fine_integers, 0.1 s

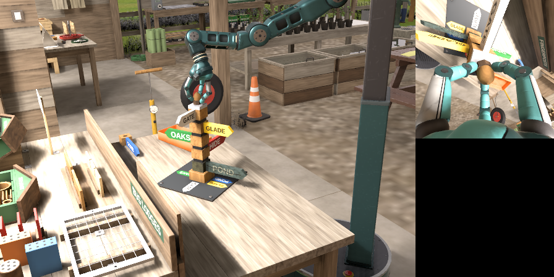R 571 305 380, 22 -1 -98, 91 -36 21, 32, tips 0 -25 152, 20 12 151, -22 13 152. Base. Camera -121 1880 892, 36 -86 -38, -93 -37 -5
57061,30522,38037,24740,16962,2673,3224,0,-2486,15170,2018,1165,15113,-2174,1255,15154,0,0,0

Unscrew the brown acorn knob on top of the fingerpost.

57142,30468,37940,26596,13267,2279,3495,0,-2749,15163,2163,1262,15060,-2470,1403,15104,0,0,2
